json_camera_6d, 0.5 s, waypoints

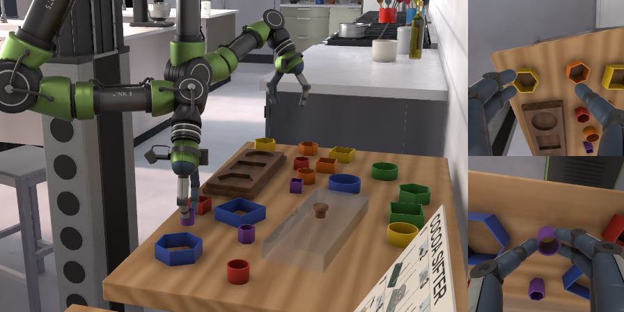R -98 113 1216, 0 95 30, 8 -30 95, 20, tips 0 -18 143, 12 19 146, -12 20 146. L 167 -169 1797, 0 96 29, 84 16 -51, 74, tips 0 46 146, 12 -45 147, -12 -45 147. Base. Camera 1336, 0 -96 -29
{"right": {"position": [-0.098, 0.113, 1.216], "rotation": [-0.997, -0.023, 0.077, 0.081, -0.298, 0.951], "gripper": 0.020, "thumb": [0.000, -0.018, 0.143], "index": [0.012, 0.019, 0.146], "middle": [-0.012, 0.020, 0.146]}, "left": {"position": [0.167, -0.169, 1.797], "rotation": [0.536, -0.248, 0.807, 0.844, 0.157, -0.513], "gripper": 0.074, "thumb": [0.000, 0.046, 0.146], "index": [0.012, -0.045, 0.147], "middle": [-0.012, -0.045, 0.147]}, "base": [0.000, 0.000, 0.000]}

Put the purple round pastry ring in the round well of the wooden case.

{"right": {"position": [-0.057, 0.050, 1.312], "rotation": [-0.878, 0.095, 0.469, 0.336, -0.577, 0.745], "gripper": 0.005, "thumb": [0.000, 0.001, 0.136], "index": [0.012, 0.002, 0.140], "middle": [-0.012, 0.001, 0.139]}, "left": {"position": [0.167, -0.169, 1.797], "rotation": [0.536, -0.248, 0.807, 0.844, 0.156, -0.513], "gripper": 0.074, "thumb": [0.000, 0.046, 0.146], "index": [0.012, -0.045, 0.147], "middle": [-0.012, -0.045, 0.147]}, "base": [0.000, 0.000, 0.000]}
